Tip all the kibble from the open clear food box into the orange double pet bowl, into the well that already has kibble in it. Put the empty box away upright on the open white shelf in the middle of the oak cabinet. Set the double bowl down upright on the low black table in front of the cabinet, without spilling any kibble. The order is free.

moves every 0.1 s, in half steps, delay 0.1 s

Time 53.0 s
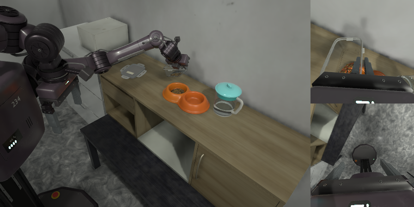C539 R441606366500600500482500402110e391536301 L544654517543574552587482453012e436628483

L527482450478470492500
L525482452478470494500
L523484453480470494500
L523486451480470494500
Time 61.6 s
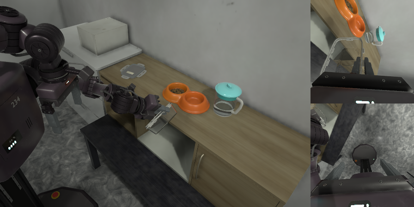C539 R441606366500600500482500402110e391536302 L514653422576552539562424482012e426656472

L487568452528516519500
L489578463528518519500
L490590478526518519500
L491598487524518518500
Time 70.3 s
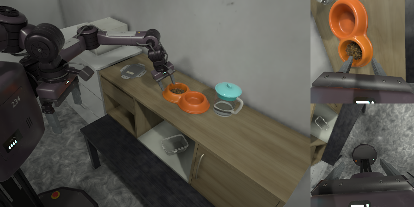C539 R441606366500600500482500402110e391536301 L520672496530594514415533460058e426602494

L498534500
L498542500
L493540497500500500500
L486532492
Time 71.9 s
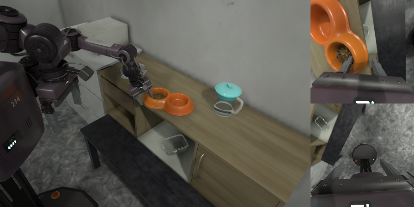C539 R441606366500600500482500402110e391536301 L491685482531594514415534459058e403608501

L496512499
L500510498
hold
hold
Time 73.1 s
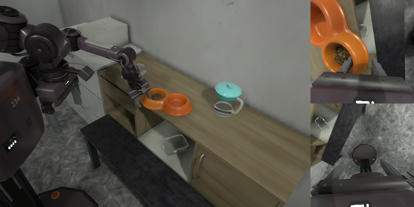C539 R441606366500600500482500402110e391536301 L490688482530594514415533459058e403608501

hold
hold
hold
hold
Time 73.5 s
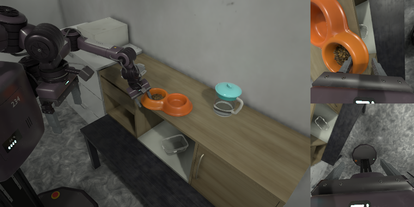C539 R441606366500600500482500402110e391536301 L490688482530594514415533460058e403608501

hold
hold
L498498500
hold
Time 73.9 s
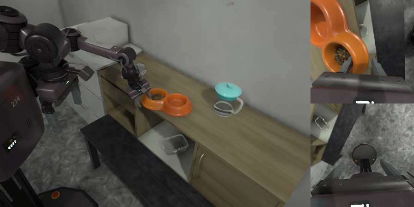C539 R441606366500600500482500402110e391536301 L490688482530594514415533460058e403608501

hold
hold
hold
hold
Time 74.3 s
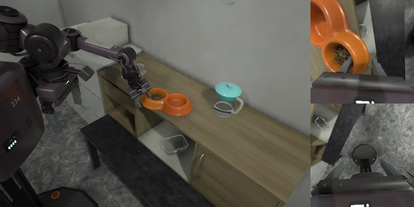C539 R441606366500600500482500402110e391536301 L490688482530594514415533460058e403608501

hold
hold
hold
hold
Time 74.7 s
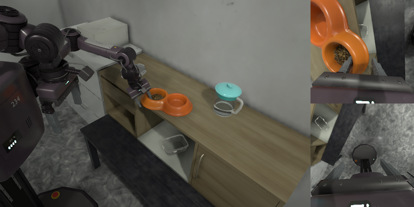C539 R441606366500600500482500402110e391536301 L490688482530594514415533460058e403608501

hold
L498498498500500500460
L498498498500500500460
L498498498500500500460
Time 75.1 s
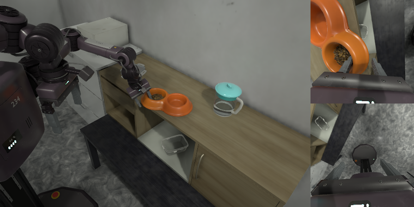C539 R441606366500600500482500402110e391536301 L490688482530594514415533459058e403608501

hold
L498498498500500500460
L498498498500500500490
L498498498500500500490
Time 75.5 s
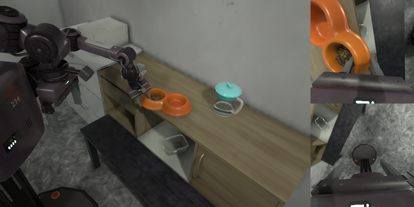C539 R441606366500600500482500402110e391536301 L490688482530594514415533459048e403608501

L498494498500500500490
L498488498
L500478498
L500472498
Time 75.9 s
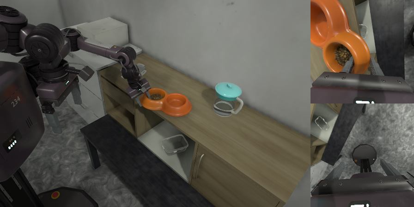C539 R441606366500600500482500402110e391536301 L490687482529595514415532459048e403608501

L500472498
L498476498
L498484498
hold
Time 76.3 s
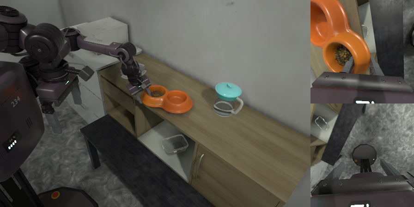C539 R441606366500600500482500402110e391536301 L490682482530595514415533459048e402608501

hold
hold
L491496485502502498500
L482494469502506498500
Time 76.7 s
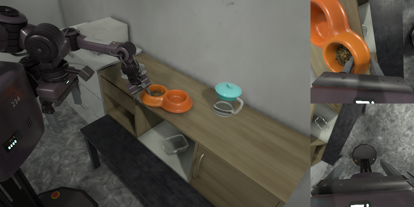C539 R441606366500600500482500402110e391536301 L490681482529595514415532459048e402608501

L468492449500512498500
L457492433500518500500e485510499
L450490422500520500500
L449490416500520498500
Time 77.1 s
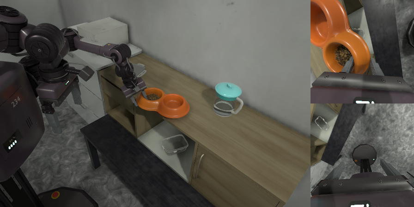C539 R441606366500600500482500402110e391536301 L485681474531594512412533465048e400609502

L447494414500520500500
L449498414500520500500
L454514417500520500500
L459534426500518500500
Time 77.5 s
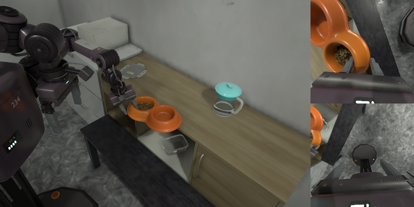C539 R441606366500600500482500402110e391536302 L473679453533594507408534481048e400609502

L473560444500514498500
L486582460500510498500
L497596476
L504602489500502500500
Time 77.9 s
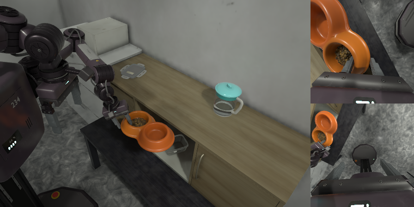C539 R441606366500600500482500402110e391536302 L467692441534594504406534492048e408609500

L507604495500502500500e544508487
L507604497500502498500e550510482
L510604498500502498500e553520478
L512604498500502498500e552534474
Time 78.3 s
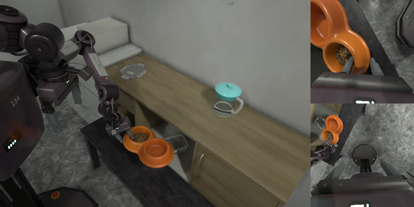C539 R441606366500600500482500402110e391535301 L468716439533594503406533493048e419611497

L507606497500502498500
L510604498
L510600500500502498500e538556464
L509598502
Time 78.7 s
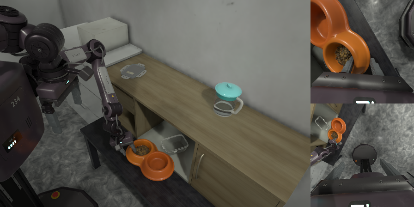C539 R441606366500600500482500402110e391536301 L470739438533594503406533494048e431620490

L505596505
L507592505
L505584503500500500500
L502572502e518546458
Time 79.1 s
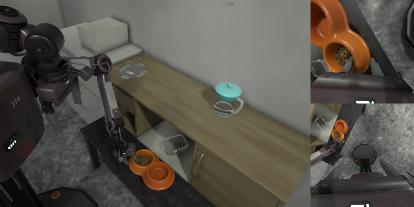C539 R441606366500600500482500402110e391536301 L472761439533594502406533495048e437633481

L500552502498500502500
L500534502499500504500
L498518500
L498508498
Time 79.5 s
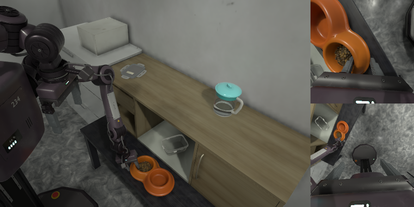C539 R441606366500600500482500402110e391536301 L472774439531595502405531495048e440641474

L500502500500500500500
hold
hold
hold
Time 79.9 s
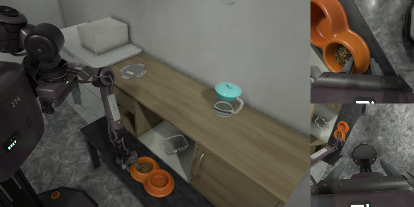C539 R441606366500600500482500402110e391536302 L472776439530595502405530495048e440642473

L498498500500500500512
hold
hold
hold
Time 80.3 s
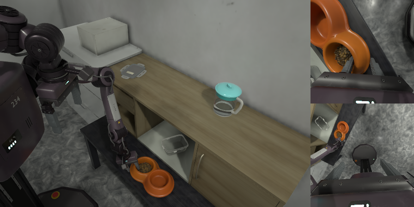C539 R441606366500600500482500402110e391536302 L472776439530595501405530495048e440642473

hold
hold
L498492498
L498482498
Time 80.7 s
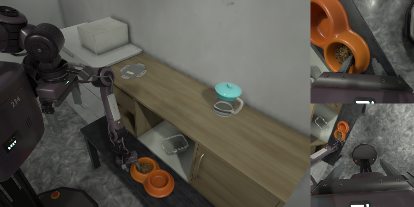C539 R441606366500600500482500402110e391536302 L472776439530595501405530495060e440642473

L496466499
L494450499
L492434500
L492420500e487450537
